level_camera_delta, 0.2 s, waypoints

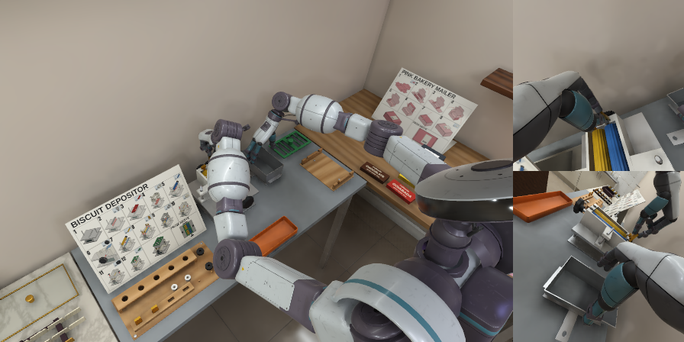R 70 1093 1146, -4 100 5, -75 1 -66, 114, tips 21 -9 153, 34 125 155, 9 125 155. L -148 1011 1035, -4 100 4, 73 6 -68, 0, tips 21 -47 153, 24 -71 155, 9 -56 78. Base. Camera 2052, 3 73 68, 100 -4 0

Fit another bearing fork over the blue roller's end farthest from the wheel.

R500500500500500500499t500501501i500500500m500500500 L500507499500500500500t501493498i501509497m500501501 B500500500
